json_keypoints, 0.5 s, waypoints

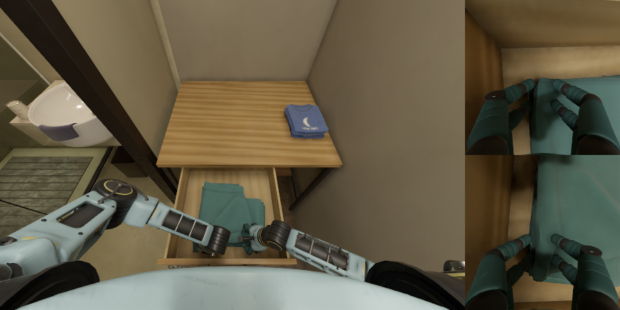R 234 -63 68, 9 35 -93, 99 9 14, 27, tips 18 -23 131, 19 20 130, -19 22 131, -19 -21 131. L 239 133 68, 17 40 -90, 99 -10 14, 25, tips 18 22 131, 19 -19 131, -19 -21 131, -19 21 130. Base. Head 0 55. Camera 124 0 827, 57 0 -82, 0 -100 0
{"right": {"points": [222.4, -105.3, 179.8, 210.5, -65.1, 64.9, 256.9, -60.8, 71.2], "thumb": [18.3, -23.3, 130.9], "index": [18.6, 19.9, 130.4], "middle": [-18.6, 21.6, 130.7], "ring": [-18.6, -21.0, 130.6]}, "left": {"points": [219.1, 85.1, 176.5, 261.2, 131.1, 71.5, 216.9, 135.5, 65.3], "thumb": [18.5, 22.0, 130.7], "index": [18.6, -19.0, 131.0], "middle": [-18.6, -21.0, 130.6], "ring": [-18.6, 21.0, 130.4]}, "base": [0.0, 0.0, 0.000], "head": [0.000, 0.960]}

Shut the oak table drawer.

{"right": {"points": [235.9, -106.7, 181.2, 207.3, -66.1, 68.4, 263.8, -60.9, 70.2], "thumb": [18.4, -26.8, 130.7], "index": [18.6, 26.3, 131.1], "middle": [-18.6, 26.6, 130.7], "ring": [-18.6, -27.0, 130.6]}, "left": {"points": [232.2, 84.5, 179.2, 268.2, 130.1, 70.6, 213.1, 135.6, 68.8], "thumb": [18.5, 26.1, 130.9], "index": [18.6, -26.0, 131.2], "middle": [-18.6, -27.0, 130.6], "ring": [-18.6, 27.0, 130.4]}, "base": [-0.1, 0.1, 0.000]}
